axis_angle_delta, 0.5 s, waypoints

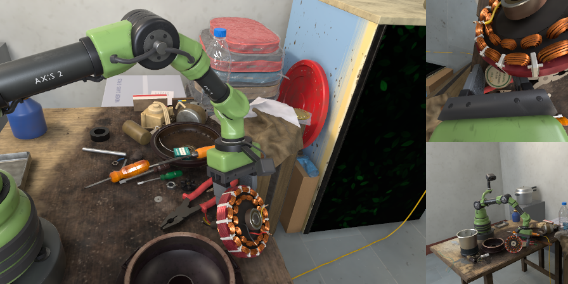R 344 -208 33, -16 -28 -95, -94 33 6, 52. Camera -67 -388 455, 71 42 -56, 55 -83 7

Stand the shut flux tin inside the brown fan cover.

position: 0.4 1.1 2.7; rotation: -0.23 -0.22 0.95 4.8; gripper: 4.2
